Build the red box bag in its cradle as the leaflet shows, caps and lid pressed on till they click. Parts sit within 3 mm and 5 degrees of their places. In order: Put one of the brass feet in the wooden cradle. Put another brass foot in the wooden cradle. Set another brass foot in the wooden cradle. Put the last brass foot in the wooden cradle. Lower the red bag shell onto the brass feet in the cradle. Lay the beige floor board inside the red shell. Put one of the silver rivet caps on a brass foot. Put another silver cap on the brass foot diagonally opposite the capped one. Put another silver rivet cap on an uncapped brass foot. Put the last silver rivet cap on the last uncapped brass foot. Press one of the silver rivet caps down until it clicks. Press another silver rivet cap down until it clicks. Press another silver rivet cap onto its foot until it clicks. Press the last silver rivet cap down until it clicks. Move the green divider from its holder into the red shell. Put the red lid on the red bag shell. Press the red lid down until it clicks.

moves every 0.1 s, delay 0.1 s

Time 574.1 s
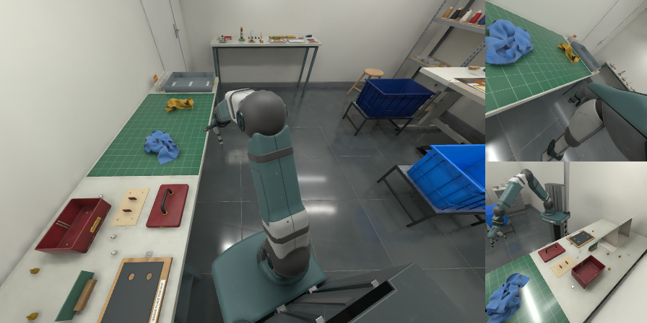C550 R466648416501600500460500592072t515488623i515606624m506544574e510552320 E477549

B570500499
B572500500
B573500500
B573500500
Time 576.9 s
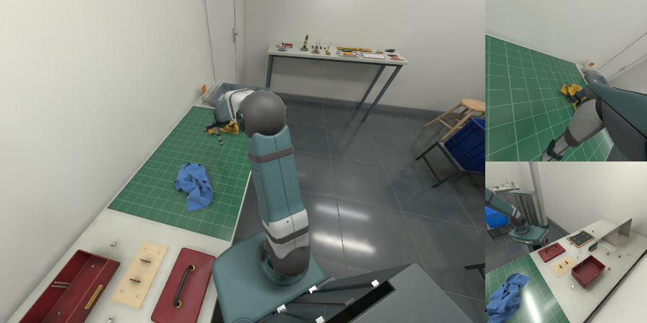C550 R465648416501600500460500592072t515488623i515606624m506544574e510552320 E477549

B500500581
R500499500 B500500583
B500500585
B500500585
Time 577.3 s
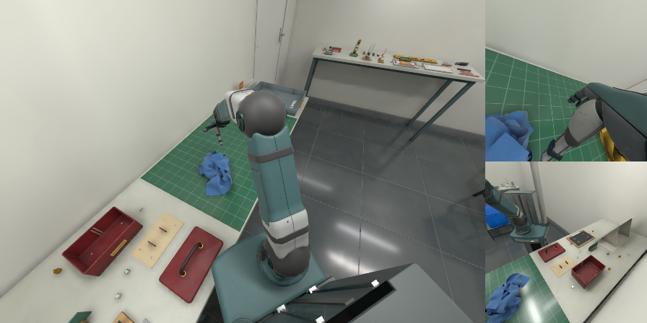C550 R465648416501600500460500592072t515488623i515606624m506544574e510552320 E477549

B500500585
B500500583
B500500581
B500500576
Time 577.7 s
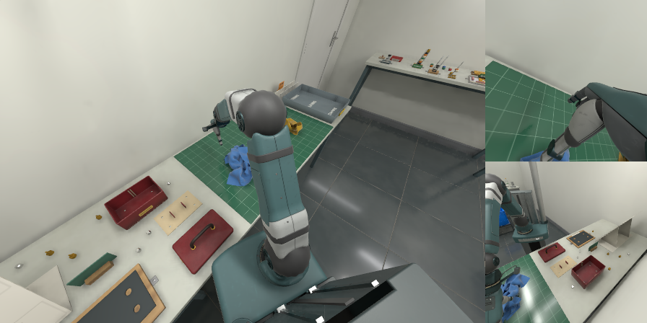C550 R465648416501600500460500592072t515488623i515606624m506544574e510552320 E477549

B500500572
B500500567
B500500562
R500500500 B500500554
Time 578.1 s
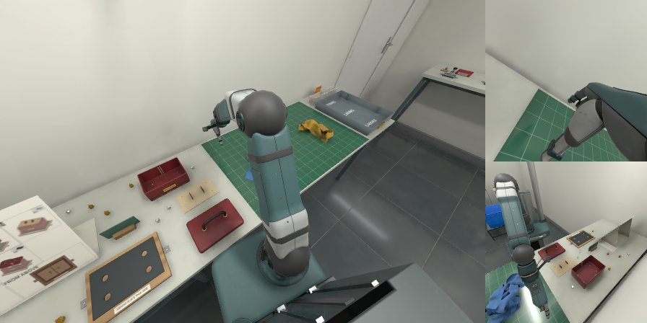C550 R465648416501600500460500592072t515488623i515606624m506544574e510552320 E477549

B500500547
B500500539
R501500500 B500500531
B500500522
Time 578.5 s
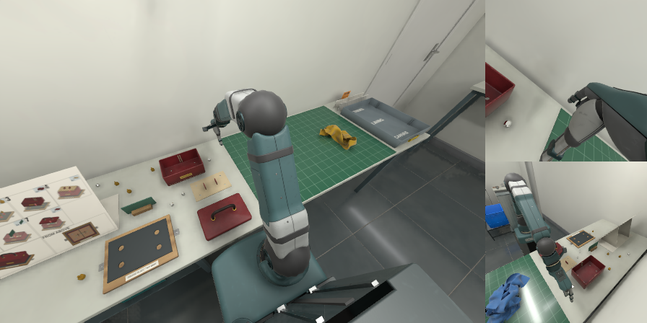C550 R465648416501600500460500592072t515488623i515606624m506544574e510552320 E477549

B500500514
R501500501
hold
R500500500
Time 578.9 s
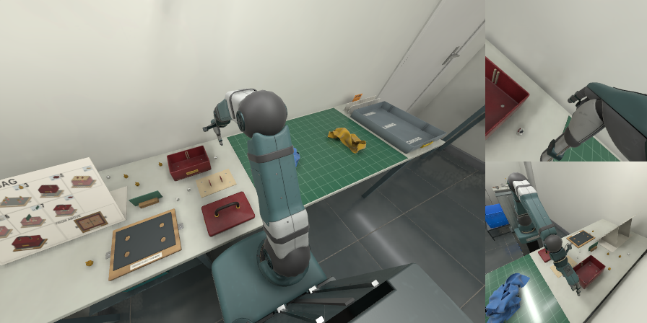C550 R466648416501600500460500592072t515488623i515606624m506544574e510552320 E477549

hold
hold
R497500499500499500500t500501500i500499500
R482500495502493498500t500512501i500489501
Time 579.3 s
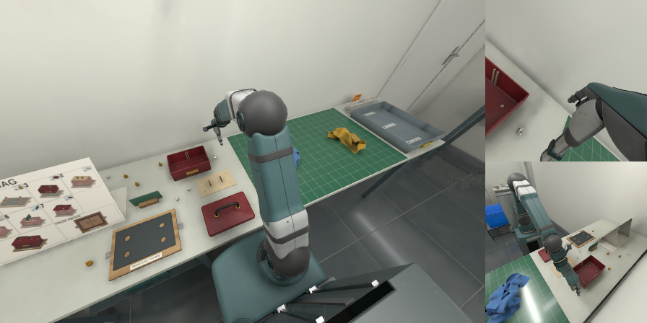C550 R466648416501600500460500592072t515488623i515605624m506544574e510552320 E477549

R465500490504486496500t500514501i500487501
R455500487505483495500t500514501i500485501
R454500486505483495500t500513500i500486500
R453500486505483495500t500513500i500487500
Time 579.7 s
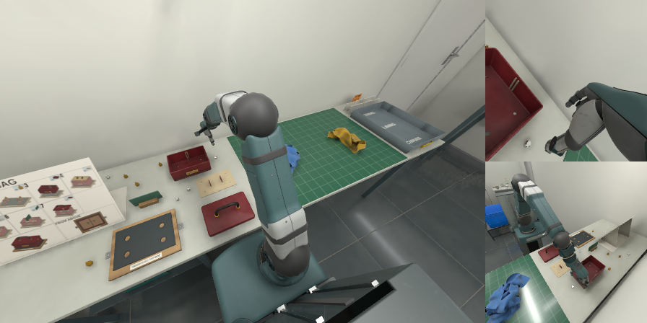C550 R452648412506600506443498582048t515503624i516589625m506544574e506553319 E477549

R453500485505483495500t500513500i500488500
R452500485506483496500t500511500i500488500
R452500484506483496500t500509500i500495500
R452500484506483496500t500507500i500495500
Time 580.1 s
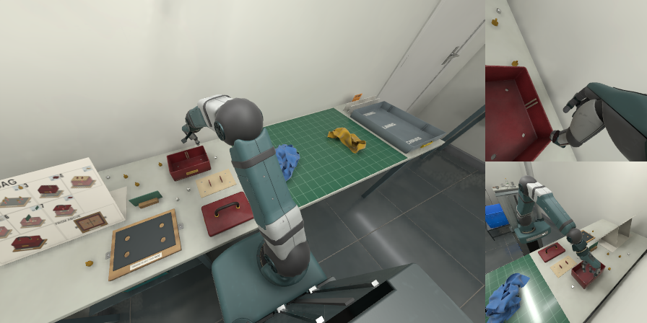C550 R433648406510598517424496565025t515519625i516573625m506544574e499555318 E477549

R452501484506483496500t500502499i500494499
R451500484507483496500t501517496i502479495m500500498
R450500484507483496500t500507499i500494499m500499500
R450500484507483496500t502518495i502486495m500500498
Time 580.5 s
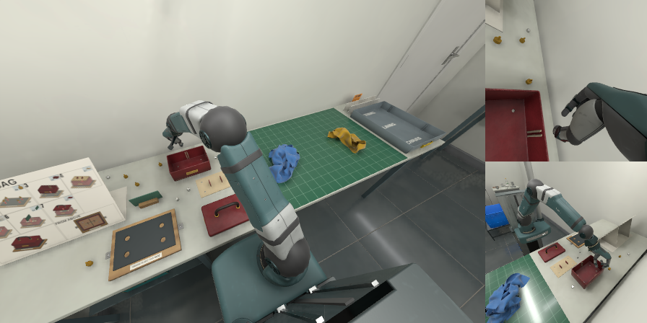C550 R413648400511595528410497544006t516530623i517559623m506544573e490559317 E477549

R450501484507484496500t499492502i498511503m500500501
R450505483508484497500
R451510484508484497500t499488503i498512503
R460523486507487497500m500500501
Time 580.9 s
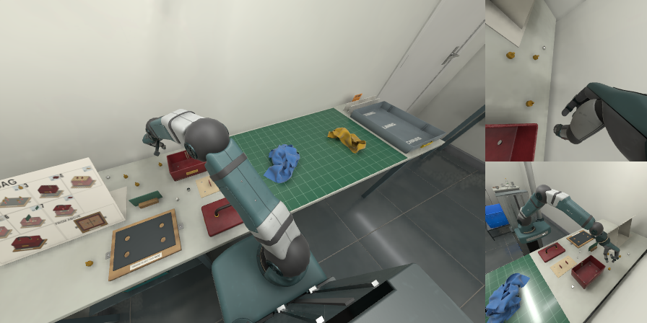C550 R392649394508591541402499521014t515527624i515567625m506544574e481566317 E477549

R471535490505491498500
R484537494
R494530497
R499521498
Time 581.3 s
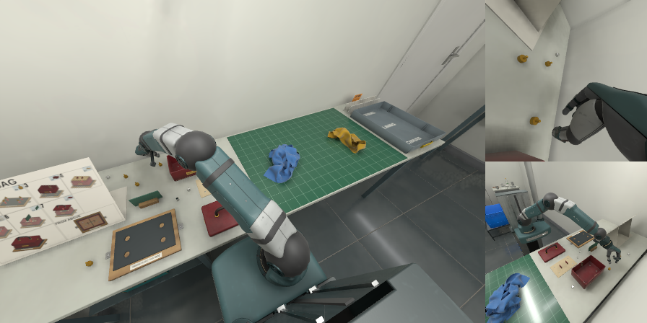C550 R382662391505588546401500510017t515524625i515569625m506544574e472576318 E477549

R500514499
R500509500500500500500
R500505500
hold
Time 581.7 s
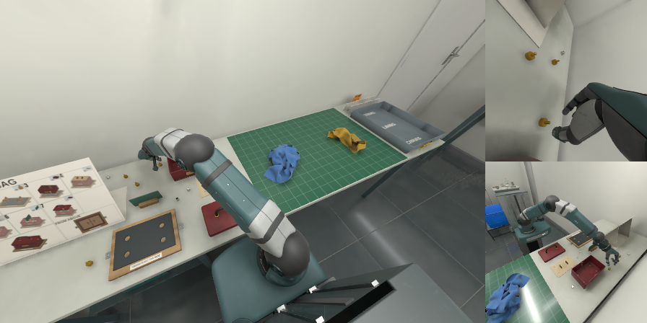C550 R382668391505588546401500510017t515524625i515569625m506544574e471579319 E477549

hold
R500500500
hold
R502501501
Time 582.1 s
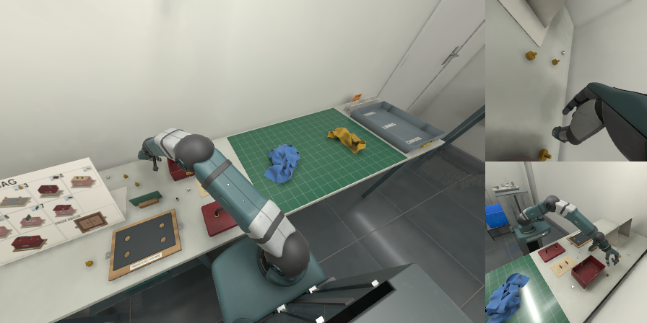C550 R382668391505588546401500510017t515524625i515569625m506544574e470579319 E477549

R509508507500501500500
R515516512500503500500
R512517511
R506513505
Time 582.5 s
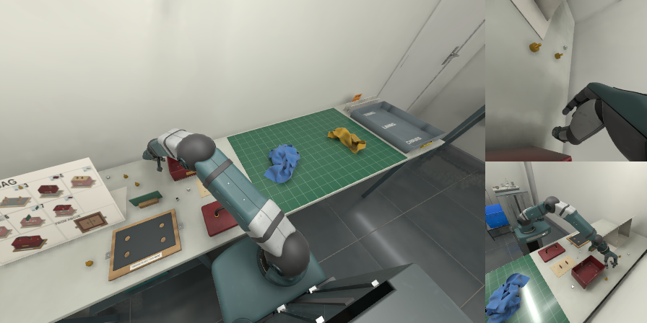C550 R385672394506588546401500513017t515524625i515569625m506544574e471580320 E477549

R502510501
R501510500
R501511501
R500510500
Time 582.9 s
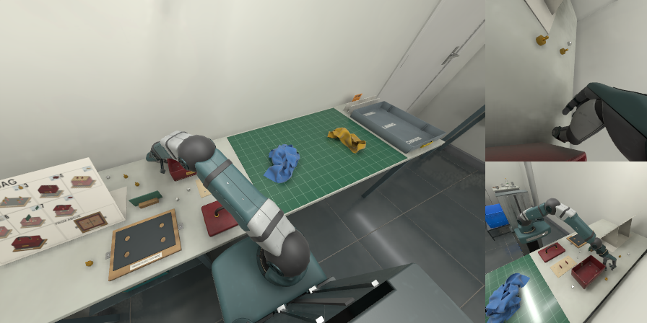C550 R386677395506588546401500513017t515524625i515569625m506544574e471583322 E477549

R500506500
R500502500
hold
R500501500
hold
Rt500501500
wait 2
R500502500
R500503500
R500504500
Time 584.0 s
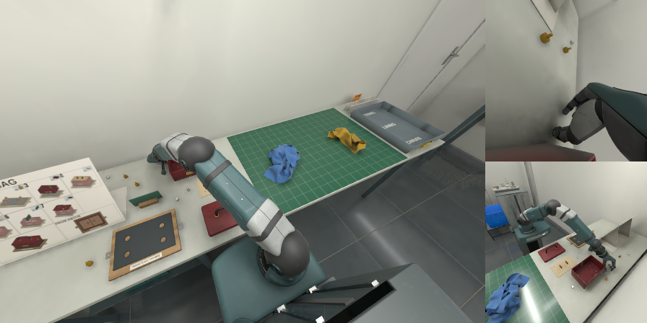C550 R386679395506588547401500513017t515524625i515569625m506544574e470584323 E477549

R500504500500500500500
Rt501500500
hold
Ri501500500
Rt502500500
R500502500
R500491500
R500480500
R500478500
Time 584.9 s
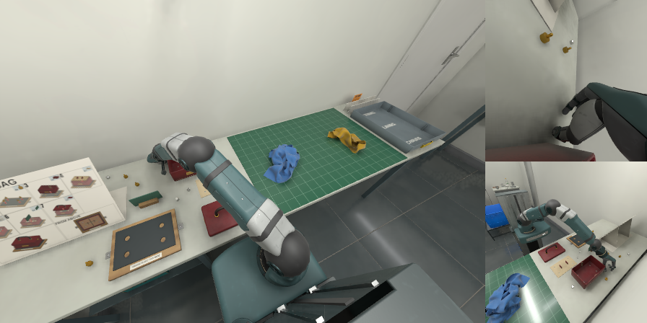C550 R387678395506588546401500513017t516524624i516569625m506544574e470584322 E477549

R500486500t499500500i499500500
R499490500
R500489500
R500491500
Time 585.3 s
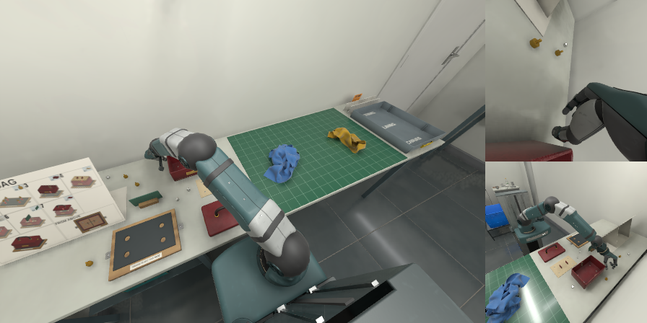C550 R386671395506588546401500513017t515524624i515569625m506544574e472580321 E477549

R500495500
R500498500
hold
hold
